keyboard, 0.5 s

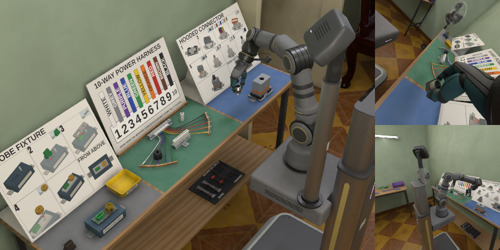R 174 1250 1722, 0 100 0, -74 0 -67, 15, tips 13 20 104, 13 57 105, 5 38 53. Base. Camera 1372, -1 64 77, 100 2 0

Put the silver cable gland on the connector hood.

> d85 r2 w94 q1 x15
